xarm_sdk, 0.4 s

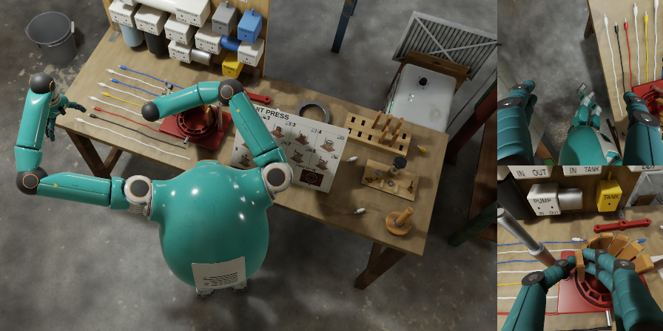R 506 76 183, 65 -39 -65, -51 -86 1, 6, tips 0 -12 144, 12 10 146, -12 11 146. L 361 469 315, 1 0 -100, 64 -77 1, 126, tips 0 75 145, 12 -74 147, -12 -74 147. Base. Camera -593 0 1771, 43 -9 -90, -15 -99 3
right.set_servo_cartesian([506.5, 76.4, 183.0, 179.2, -49.4, -29.8])
right.set_gripper_position(38)
right.move_thumb(0.0, -11.8, 144.4)
right.move_index(11.5, 10.5, 146.5)
right.move_middle(-11.5, 11.3, 145.9)
left.set_servo_cartesian([361.1, 469.4, 314.9, 179.5, -0.5, 40.0])
left.set_gripper_position(850)
left.move_thumb(0.0, 75.1, 145.4)
left.move_index(11.5, -74.0, 146.6)
left.move_middle(-11.5, -74.0, 146.6)
base.move(0.0, 0.0, 0.0)

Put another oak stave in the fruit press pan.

right.set_servo_cartesian([509.0, 75.8, 176.4, 178.9, -50.1, -30.9])
right.set_gripper_position(0)
right.move_thumb(0.0, 13.2, 130.4)
right.move_index(11.5, -12.5, 135.3)
right.move_middle(-11.5, -10.6, 133.9)
left.set_servo_cartesian([360.8, 469.3, 315.0, 179.4, -0.5, 40.0])
